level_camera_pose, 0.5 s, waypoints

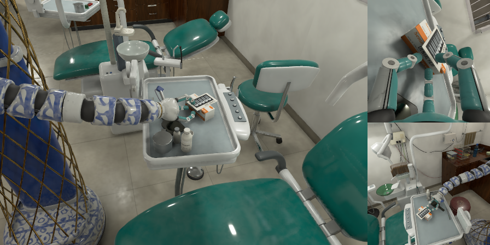R 38 675 840, 75 36 55, 66 -47 -59, 30, tips 0 -23 147, 20 11 146, -20 11 146. Camera 717, 1 67 74, 100 -2 0
R510669460575536555566453441030t500500500i500500500m500500500

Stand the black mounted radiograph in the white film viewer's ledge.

R512669461575535557566453441030i501500500m499500500
